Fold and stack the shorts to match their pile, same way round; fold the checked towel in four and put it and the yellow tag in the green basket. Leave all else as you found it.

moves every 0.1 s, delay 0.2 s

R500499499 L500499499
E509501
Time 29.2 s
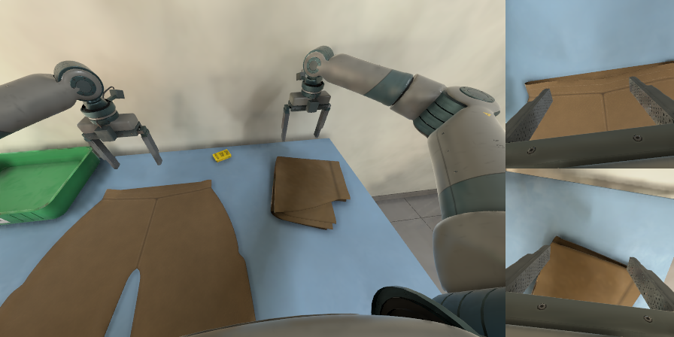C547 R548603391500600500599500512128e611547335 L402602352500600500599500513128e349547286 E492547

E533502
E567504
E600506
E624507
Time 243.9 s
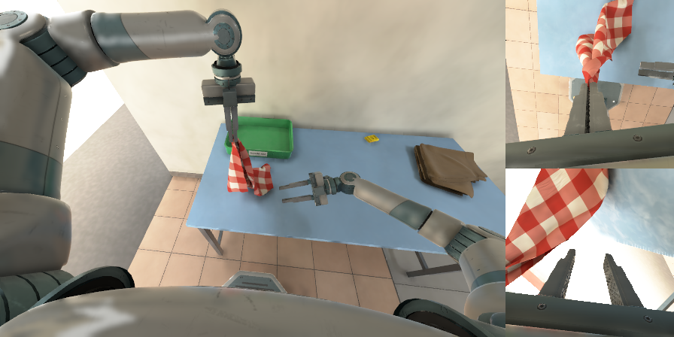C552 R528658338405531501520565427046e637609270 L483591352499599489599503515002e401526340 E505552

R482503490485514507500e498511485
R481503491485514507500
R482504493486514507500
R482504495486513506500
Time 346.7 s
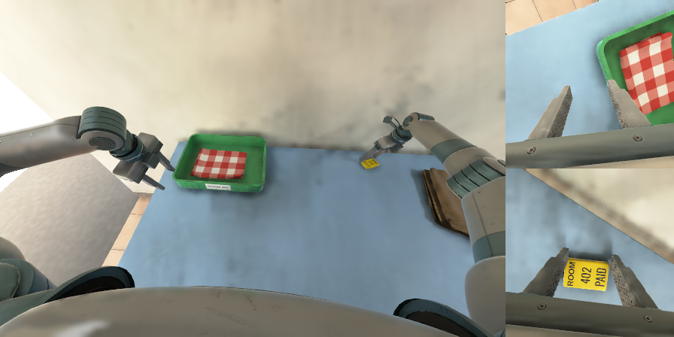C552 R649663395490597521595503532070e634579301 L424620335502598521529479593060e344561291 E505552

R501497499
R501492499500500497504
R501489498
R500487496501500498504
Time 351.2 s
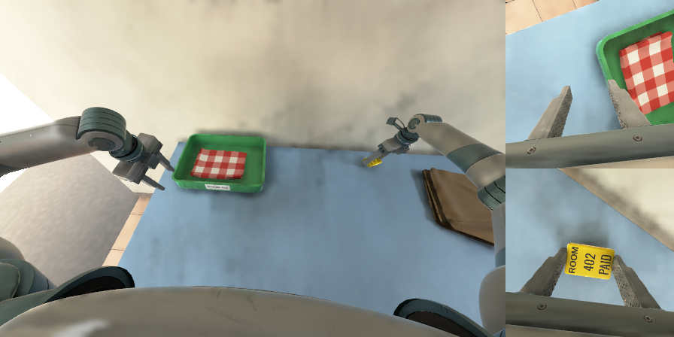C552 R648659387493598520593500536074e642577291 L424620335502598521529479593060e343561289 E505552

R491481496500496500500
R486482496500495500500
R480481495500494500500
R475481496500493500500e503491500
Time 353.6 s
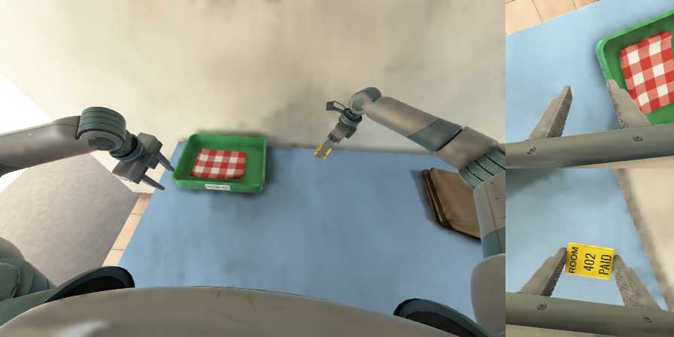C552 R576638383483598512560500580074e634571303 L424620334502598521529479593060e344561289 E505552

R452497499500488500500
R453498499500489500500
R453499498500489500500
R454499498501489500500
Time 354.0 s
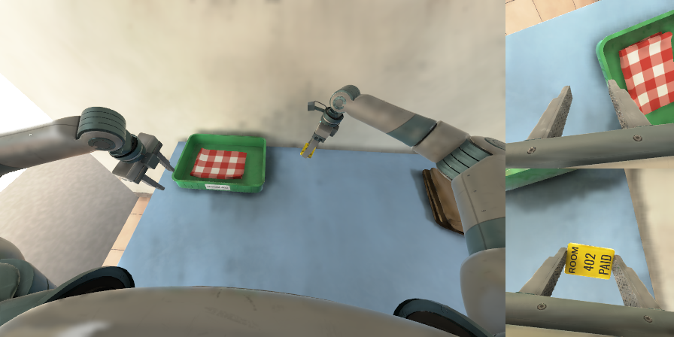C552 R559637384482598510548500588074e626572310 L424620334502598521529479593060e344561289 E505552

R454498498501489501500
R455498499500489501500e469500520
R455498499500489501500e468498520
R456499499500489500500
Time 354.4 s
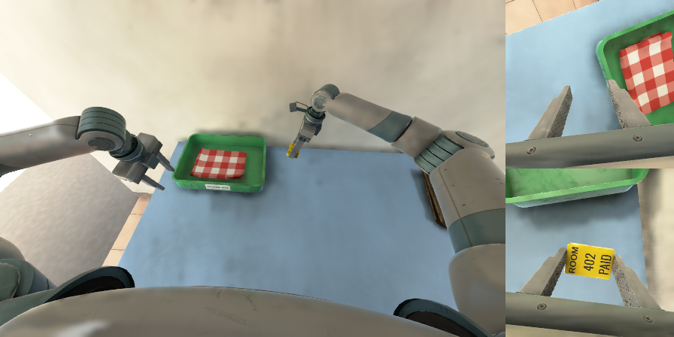C552 R543637383481598508536500593074e617573317 L424620334502598521529479593060e344561289 E505552

R455499499501491500500
R455501499501492500500
R454503499501493500500
R454505499500493500500
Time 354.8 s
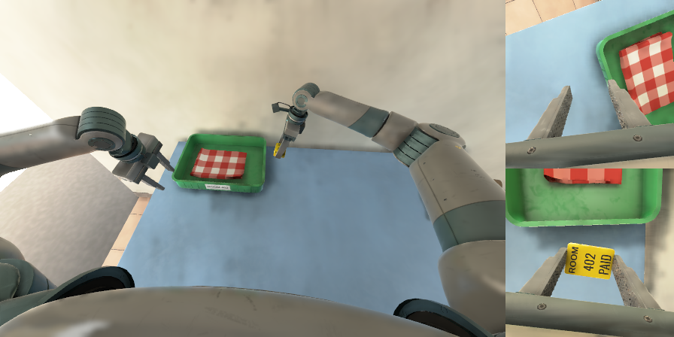C552 R527637384480598505524500597074e606572323 L424620334502598521529479593060e344561289 E505552

R455507499500493500500
R459508499500494500500
R465509499501494501500
R472510499501495501500
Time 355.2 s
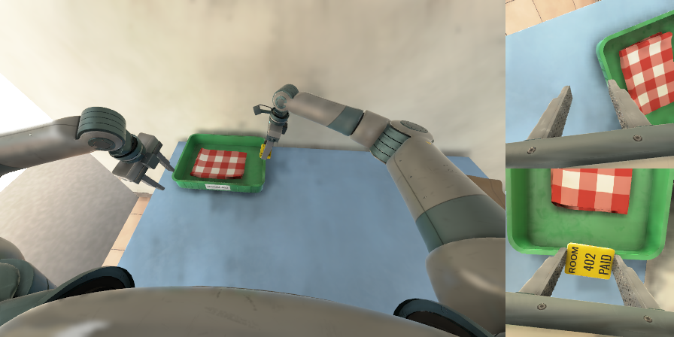C552 R511639384480598503516500599074e594574328 L424620334502598521529479593060e344561289 E505552

R480512499501495501500
R485515499
R491522500500498500500
R493527499e486511500
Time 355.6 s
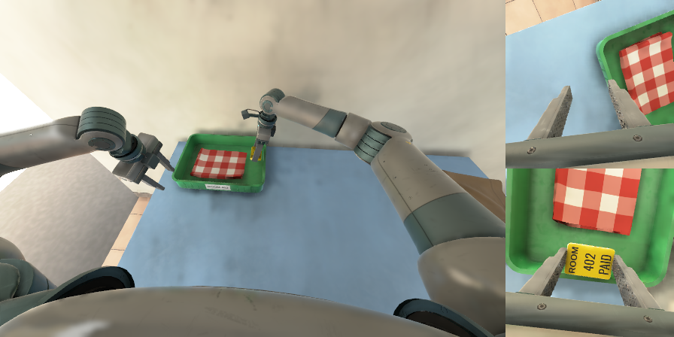C552 R502643384479598502510500600074e584576330 L424620334502598521529479593060e344561289 E505552

R497529500
R498528499
R500526499
R500524498
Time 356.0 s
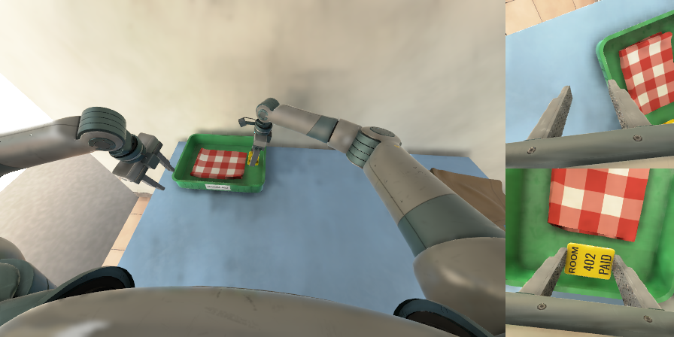C552 R499651384479598502509500600074e580580330 L424620334502598521529479593060e344561289 E505552

R501521499
R501519499
R501516499
R501513499
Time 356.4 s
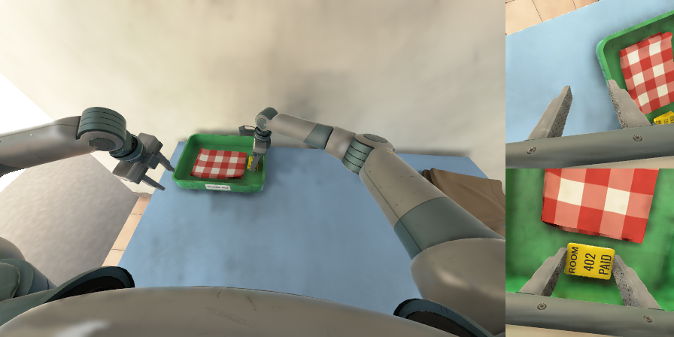C552 R499661384479598502509500600074e579585329 L424620334502598521529479593060e344561289 E505552

R501509499
hold
hold
R500499499500500500510
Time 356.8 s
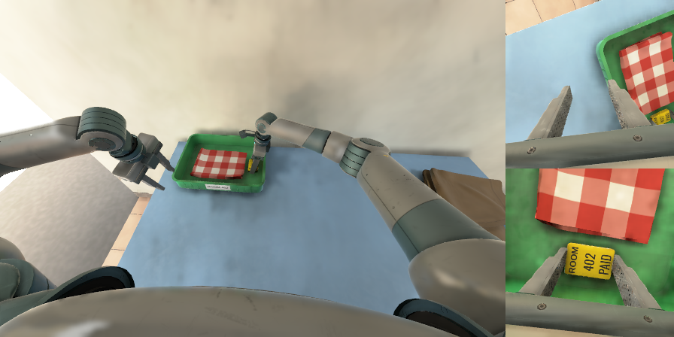C552 R499666384479598502509500600074e578588328 L424620334502598521529479593060e344561289 E505552

R500500499
hold
hold
hold
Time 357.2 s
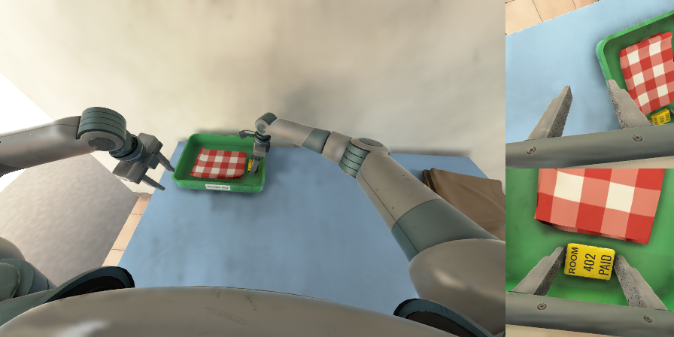C552 R499666384479598502509500600084e577588328 L424620334502598521529479593060e344561289 E505552

R501499499500500500495
hold
R501499499500500500495
R501499499500500500513
hold
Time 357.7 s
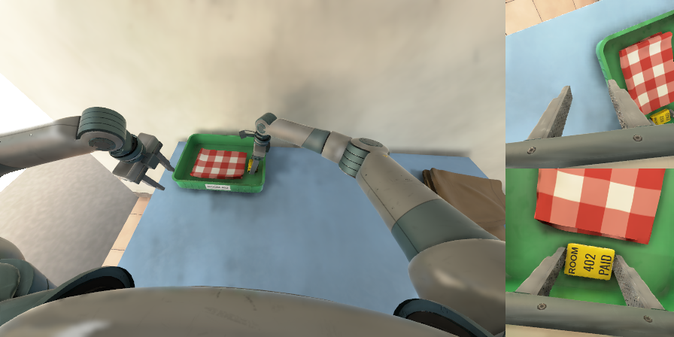C552 R499666384480598501509500600079e577588328 L424620334502598521529479593060e344561289 E505552

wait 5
R501498499
R501497499
R501494499
R501489499
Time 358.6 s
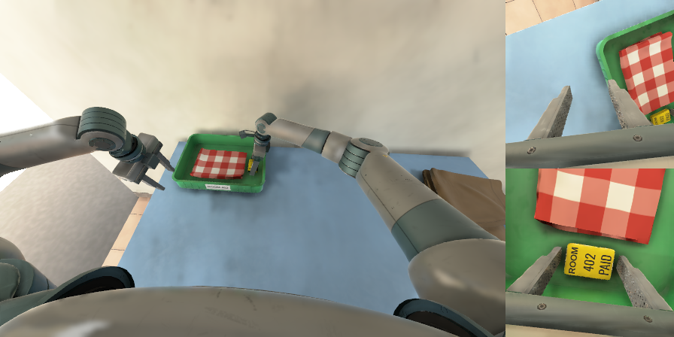C552 R499666384480598501508500600092e577588328 L424620334502598521529479593060e344561289 E505552

R501483498
R501479498
R502476498
R503473499
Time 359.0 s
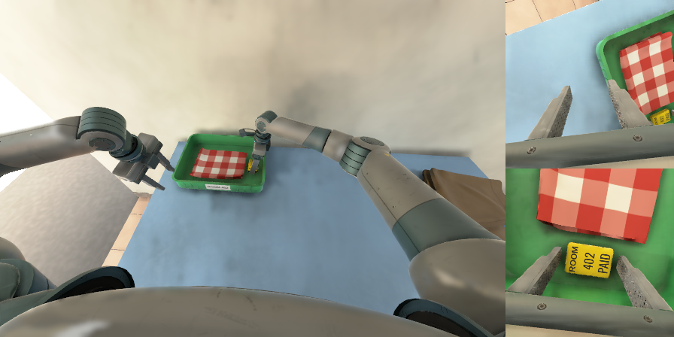C552 R499663384480598502509500600092e578587328 L424620334502598521529479593060e344561289 E505552

R504469498
R504466497e507480505
R505464495
R506461492
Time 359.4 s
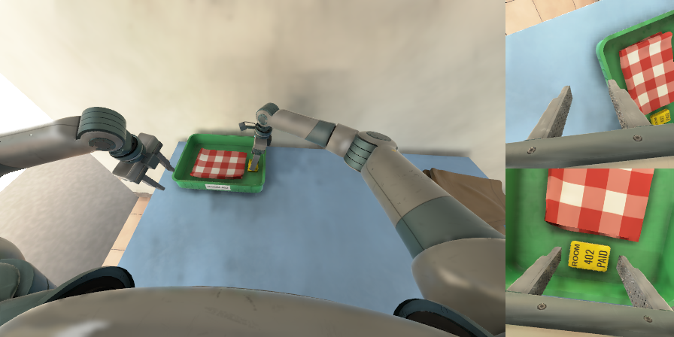C552 R499656384480598502509500600092e580583330 L424620334502598521529479593060e344561289 E505552

R508462489
R510463486500501500500
R511467484501503499500
R513470483501506498500
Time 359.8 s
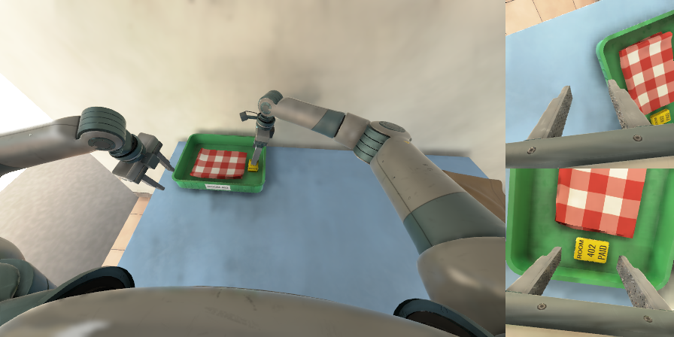C552 R501642382480598502509500600092e584575331 L424620334502598521529479593060e344561289 E505552

R514473481502509497500
R516474480502511497500
R517475476502511497500
R519476474501511497500
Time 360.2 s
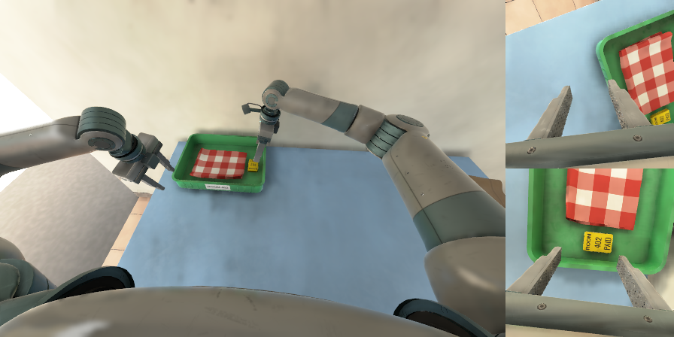C552 R505631377482598505515498599092e591570330 L424620334502598521529479593060e344561289 E505552

R520477471501511497500
R521478469501511496500
R522480467501510496500
R523481466501510496500e521487493
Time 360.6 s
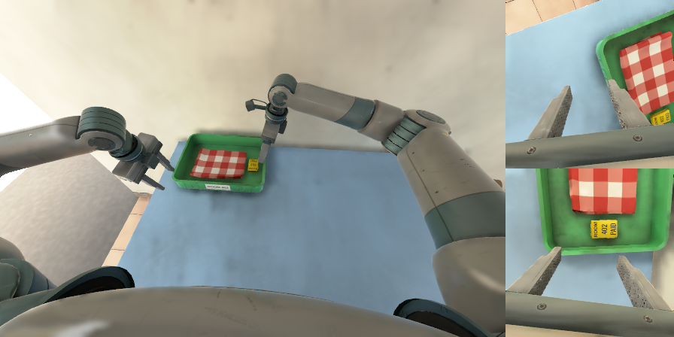C552 R511623369486599509528495596092e598566328 L424620334502598521529479593060e344561289 E505552

R524484464502510497500e521488492
R524486463502510497500
R524488463501509497500
R523489464501508497500
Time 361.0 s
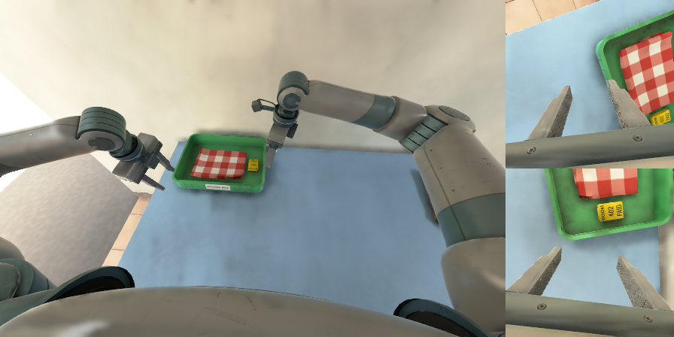C552 R518617357492599513539491592092e605562326 L424620334502598521529479593060e344561289 E505552

R523491465500508497500
R522494465500508497500
R521495467500507498500
R519497469501506498500
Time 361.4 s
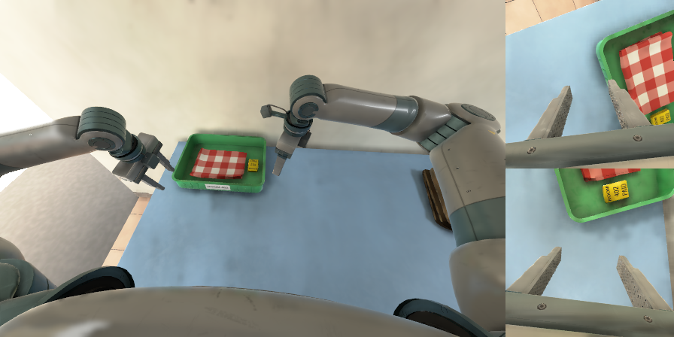C552 R526613345496599516548488587092e611559323 L424620335502598521529479593060e344561289 E505552

R517497473501505498500e511491494
R514498476501505498500e509483496
R511499483e509481496
R506499490
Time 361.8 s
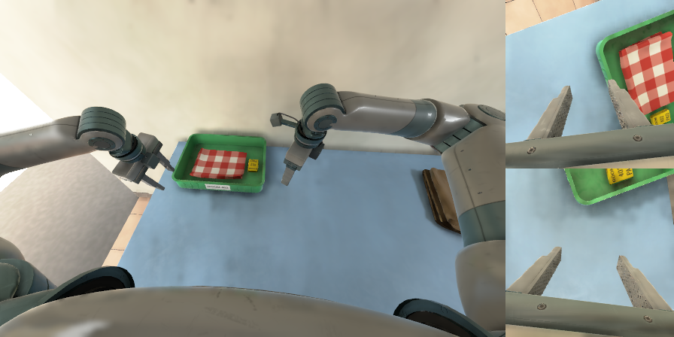C552 R532612336500599517554486583092e616558320 L424620335502598521529479593060e344561290 E505552

hold
R501500498499500500500
hold
hold
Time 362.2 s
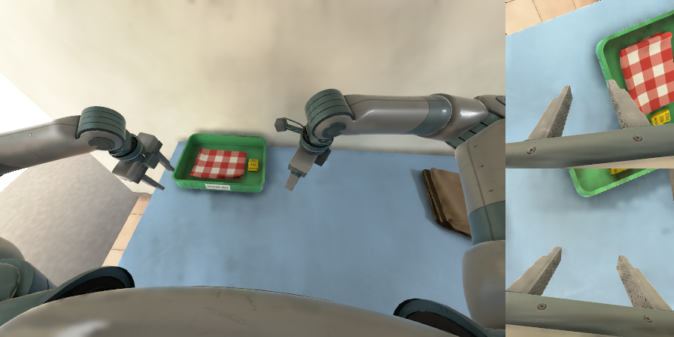C552 R535611331502598518557484581092e618553319 L424620335502598521529479593060e344561290 E505552

hold
hold
R502499498
hold
hold
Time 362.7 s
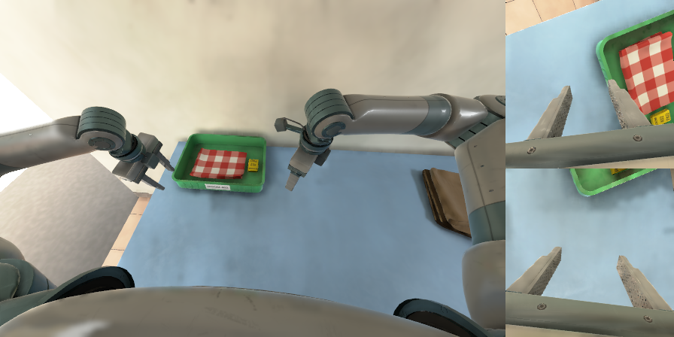C552 R535612331502598517557485581092e618553319 L424620335502598521529479593060e344561290 E505552

hold
hold
hold
hold
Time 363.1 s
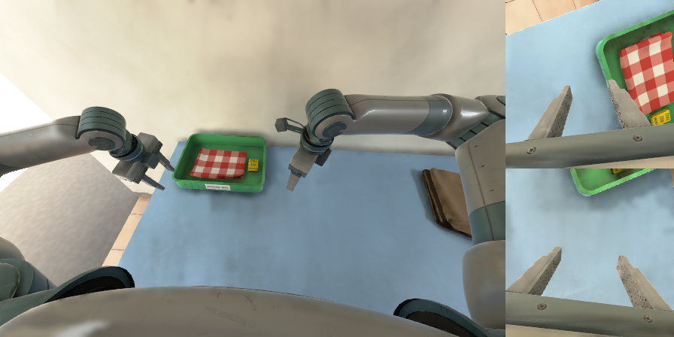C552 R535612330502598517557485581092e618553319 L424620335502598521529479593060e344561290 E505552

hold
hold
hold
hold
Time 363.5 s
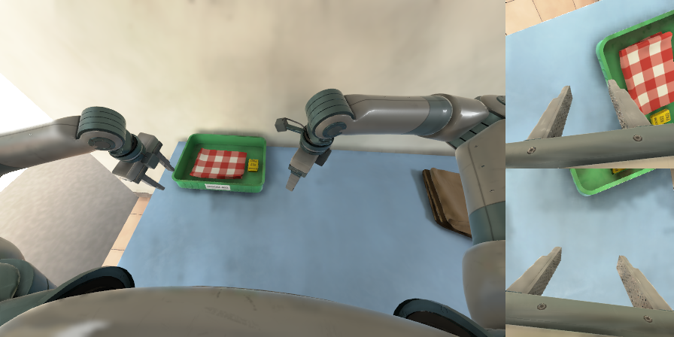C552 R535612330502598517557485581092e618553319 L424620335502598521529479593060e344561290 E505552

done
